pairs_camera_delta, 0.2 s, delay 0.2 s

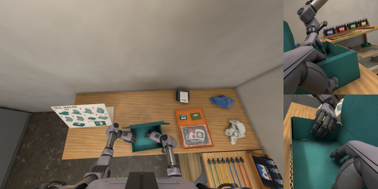R 84 418 881, -23 54 81, -82 -55 13, 96, tips 9 -9 123, 26 105 125, 5 106 125, -15 97 124, -40 102 103. L -92 432 863, 33 70 64, -94 15 32, 12, tips 21 -44 121, 23 -72 125, 5 -70 124, -13 -70 121, -34 -74 109. Base. Head 0 69. Camera 1793, 0 -36 -93

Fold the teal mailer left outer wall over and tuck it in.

R: position x=+0 y=+3 z=+2 rotation rx=-0.8 ry=-0.6 rz=-0.3 thumb thumb_x=+1 thumb_y=+2 thumb_z=+0 index index_x=+1 index_y=+1 index_z=+0 middle middle_x=+0 middle_y=+0 middle_z=+0 ring ring_x=+0 ring_y=-2 ring_z=+0 little little_x=+0 little_y=+0 little_z=+0 | L: position x=+1 y=+1 z=-4 rotation rx=-1.4 ry=+0.3 rz=-0.7 grip=-12 thumb thumb_x=-2 thumb_y=-21 thumb_z=-10 index index_x=-1 index_y=+13 index_z=-3 middle middle_x=+0 middle_y=+4 middle_z=+0 ring ring_x=+0 ring_y=+3 ring_z=+0 little little_x=+0 little_y=+2 little_z=+0 | base forward=+0 left=+0 turn_left=+0.0 | head pan=-0.1 tilt=+0.0
